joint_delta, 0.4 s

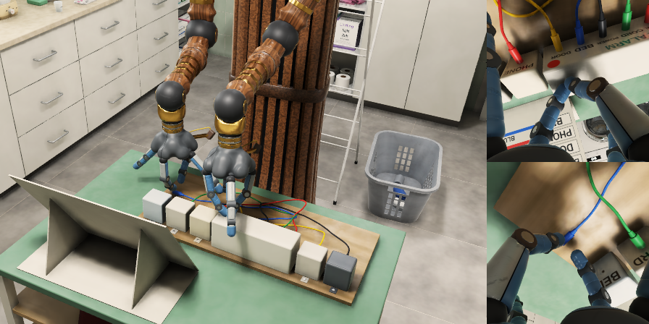R joints 12 -2 -21 93 2 -91 19, 521 -159 913, 1 5 -100, 98 -18 0, 21, tips 0 -20 179, 146 0 157, 0 20 179, -145 0 159. L joints -67 27 68 80 -30 -79 -68, 671 49 974, 20 8 -98, -35 94 0, 0, tips 0 6 179, 129 0 171, 0 -8 179, -117 0 176. Torso joints 695. Camera 1743 361 1854, -81 -21 -55, -28 96 5

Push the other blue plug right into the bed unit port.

R498505500462502534500485t500507499i499500501m500493498r500500500 L506499501484503512500500t500493497i501500500m500509495r500500500 T499
